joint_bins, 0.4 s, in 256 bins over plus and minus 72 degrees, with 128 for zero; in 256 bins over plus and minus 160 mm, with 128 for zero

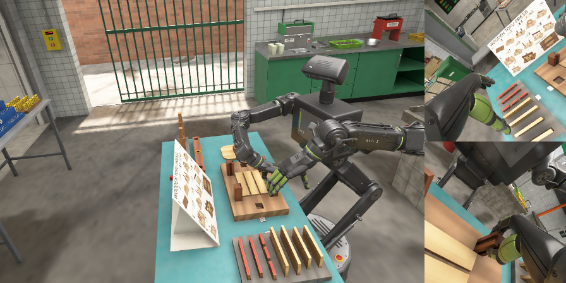R joints 85 3 -89 73 131 -84 -101, 352 115 89, -9 23 -97, -96 25 15, 24, tips 16 27 124, 24 65 125, 6 66 125, -10 43 56, -22 42 51. L joints -19 118 34 91 119 -64 -4, 481 382 313, 0 0 -100, -94 34 0, 96, tips 15 12 123, 21 -106 124, 4 -106 125, -13 -107 122, -28 -104 102. Torso joints 343. Base. Camera 938 972 903, -29 -82 -49, -93 36 -6

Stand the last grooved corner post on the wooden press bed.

128 128 128 128 128 128 128 99 128 113 130 129 139 129 128 139 130 128 127 130 128 127 129 128 128 128 128 128 128 128 255 128 128 128 128 128 128 128 128 128 128 128 128 128 128 128 128 128 128 128
